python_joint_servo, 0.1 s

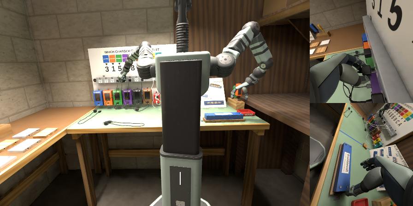R joints 143 29 -52 116 -54 -31 -99, 331 -378 176, 0 0 -100, 43 90 0, 76, tips 13 -5 104, 18 83 105, 3 84 105, -10 84 102. L joints 122 9 -51 68 -17 -34 118, 567 587 286, 55 5 -83, 49 -83 27, 18, tips 11 -22 105, 22 -55 106, 5 -51 105, -8 -34 54. Torso joints 830. Base. Camera -835 -47 447, 94 22 -25, 22 -97 -5
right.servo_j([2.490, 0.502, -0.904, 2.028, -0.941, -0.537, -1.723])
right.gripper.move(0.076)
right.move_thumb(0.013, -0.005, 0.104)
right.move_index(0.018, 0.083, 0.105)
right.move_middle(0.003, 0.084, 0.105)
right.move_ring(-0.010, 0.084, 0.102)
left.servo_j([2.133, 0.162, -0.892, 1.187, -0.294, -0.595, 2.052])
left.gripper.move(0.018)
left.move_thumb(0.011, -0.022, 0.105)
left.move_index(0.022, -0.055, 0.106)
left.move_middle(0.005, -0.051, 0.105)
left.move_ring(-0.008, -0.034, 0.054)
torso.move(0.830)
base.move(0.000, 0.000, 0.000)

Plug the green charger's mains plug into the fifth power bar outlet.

right.servo_j([2.490, 0.502, -0.903, 2.027, -0.940, -0.537, -1.722])
left.servo_j([2.131, 0.164, -0.891, 1.182, -0.294, -0.595, 2.052])
left.gripper.move(0.003)
left.move_thumb(0.013, -0.026, 0.104)
left.move_index(0.020, -0.050, 0.105)
